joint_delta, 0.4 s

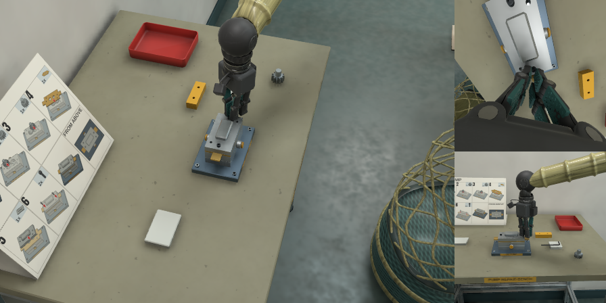R joints 121 16 56 83 124 73 19, 822 19 95, 0 -1 -100, 56 -83 1, 8. Torso joints 505. Camera 930 1039 1132, -5 -65 -76, -100 8 0

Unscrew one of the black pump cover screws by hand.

R456523564480443544025492
